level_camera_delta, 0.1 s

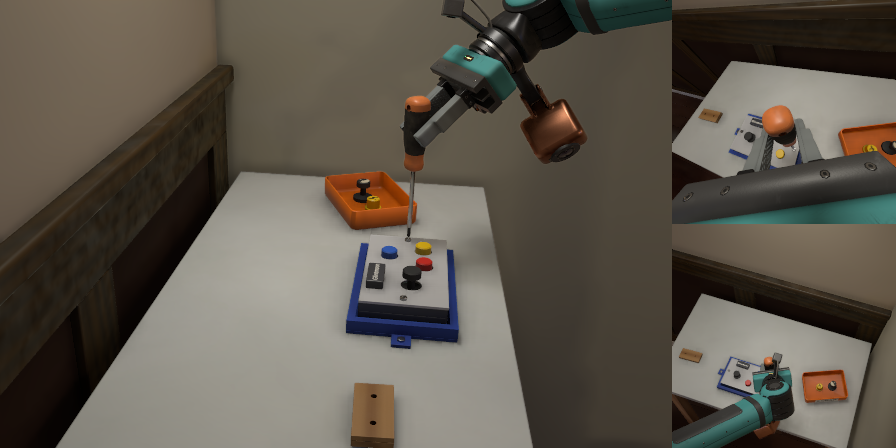R 112 276 891, -70 66 -27, -36 0 93, 30. Camera 470, 1 42 91, 100 -3 0

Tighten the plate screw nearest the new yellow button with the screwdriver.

R500506500500500500470
